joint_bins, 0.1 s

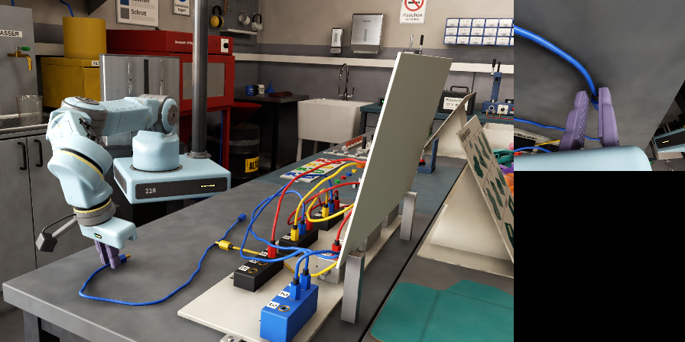R joints 43 85 76 45 152 -111 95, 683 -242 19, -12 21 -97, -86 -51 -1, 14. Torso joints 550. Camera 1506 -349 393, -87 43 -24, 43 90 4

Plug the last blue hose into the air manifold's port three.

128 128 128 128 128 128 128 3 128
